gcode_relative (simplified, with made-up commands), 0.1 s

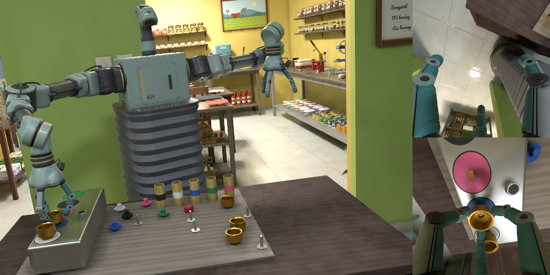R 510 -501 128, 0 0 -100, 88 47 0, 47, tips 0 -30 146, 27 15 146, -29 15 146. L 304 439 338, 0 -1 -100, 53 -85 0, 142, tips 0 82 147, 71 -41 147, -71 -41 147. Base. Camera 1654 -521 561, -88 41 -23, 44 89 -10

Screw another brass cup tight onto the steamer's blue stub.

T1 G91 G1 X0.0 Y0.0 Z0.0 A0.0 B0.0 C11.2 S47.9
